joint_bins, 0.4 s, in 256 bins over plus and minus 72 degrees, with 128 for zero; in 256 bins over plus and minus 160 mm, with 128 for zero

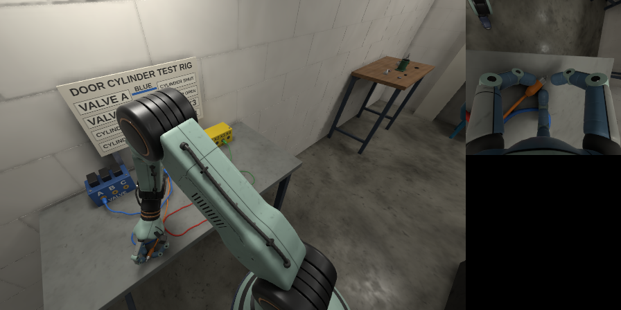R joints 1 41 111 -134 -48 88, 395 127 9, -22 53 -82, 65 70 29, 26, tips 0 -21 132, 19 11 133, -18 10 133. Torso joints 305. Base. Camera 19 143 704, 44 -59 -68, -80 -59 0

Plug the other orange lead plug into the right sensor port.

130 128 129 128 128 126 49 128 128 128 128 128 128 128 128 128 128 128 128 128
